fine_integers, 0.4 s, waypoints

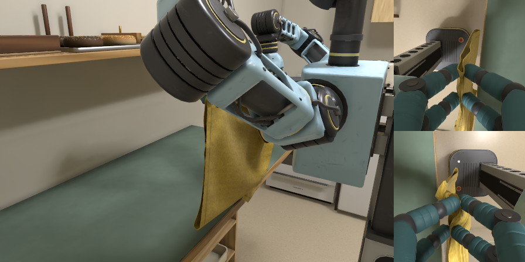R 258 -136 1123, -14 0 -99, -99 -2 14, 0, tips 19 -7 127, 19 5 132, -19 -3 128, -19 -17 129. L 253 227 1194, -14 0 -99, 99 1 -14, 0, tips 19 11 131, 19 -4 132, -19 -5 132, -19 10 132. Base. Camera -42 747 1315, 52 -80 -32, -84 -54 -1
25799,-13579,112274,21665,-21283,-1519,0,1862,-671,12722,1857,510,13212,-1857,-285,12769,-1857,-1717,12916,25304,22702,119387,-21375,-21581,1486,0,1882,1082,13106,1857,-439,13218,-1857,-525,13172,-1857,1023,13161,0,0,0

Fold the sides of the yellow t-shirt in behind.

25792,-13620,107772,21667,-21287,-1511,88,1894,1277,11628,1857,-3360,10061,-1857,-3204,10242,-1857,1665,10855,25327,22757,114858,-21372,-21587,1495,0,1872,-1755,11354,1857,3645,9813,-1857,3334,10005,-1857,-3007,10094,-3,-7,-1
